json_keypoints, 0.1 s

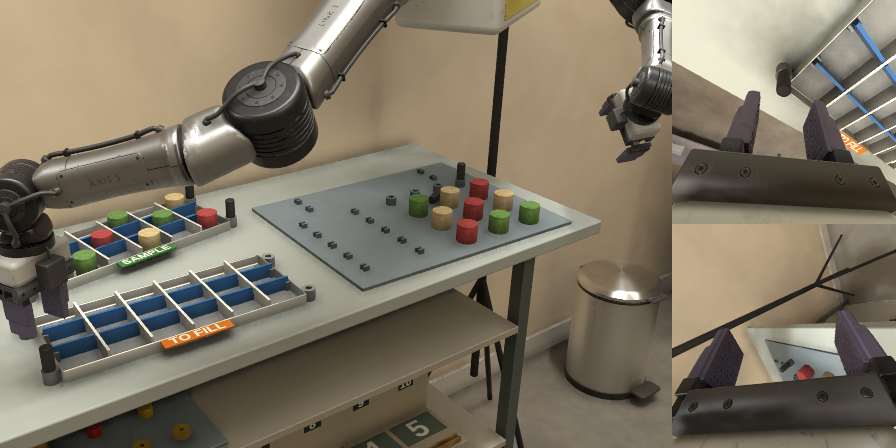R -250 -231 159, 37 -62 -69, -49 50 -71, 94. L 351 720 103, 0 0 -100, -2 -100 0, 46. Base. Camera -386 1356 644, 39 -82 -42, -90 -43 0
{"right": {"points": [-294.1, -156.1, 242.5, -221.9, -259.2, 199.9, -277.8, -201.8, 118.8]}, "left": {"points": [350.8, 719.9, 223.0, 349.9, 687.1, 103.0, 351.4, 752.9, 103.0]}, "base": [0.0, 0.0, 0.000]}

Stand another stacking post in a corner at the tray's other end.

{"left": {"points": [350.8, 720.1, 223.0, 349.9, 687.2, 103.0, 351.4, 752.9, 103.0]}, "base": [-4.3, -5.7, 0.000]}
